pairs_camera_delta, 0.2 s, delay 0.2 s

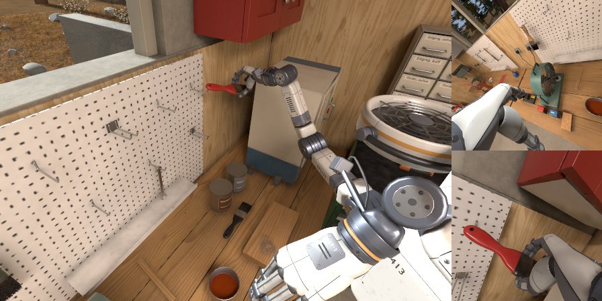R 49 -248 955, -52 47 72, -34 -88 33, 45, tips 16 15 124, 24 75 125, 6 75 125, -10 43 56, -22 42 51. L 104 217 387, -5 79 61, 97 -10 22, 96, tips 15 12 123, 21 -106 124, 4 -106 125, -13 -107 122, -28 -104 102. Camera 1809, 5 -79 -61

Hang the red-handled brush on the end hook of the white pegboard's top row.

R: position x=-6 y=+8 z=+10 rotation rx=+0.0 ry=-0.1 rz=+0.0 grip=-15 thumb thumb_x=+2 thumb_y=+32 thumb_z=-8 index index_x=-1 index_y=-17 index_z=-3 middle middle_x=-1 middle_y=-15 middle_z=-4 ring ring_x=+0 ring_y=+0 ring_z=+0 little little_x=+0 little_y=+0 little_z=+0 | L: position x=+0 y=+0 z=+0
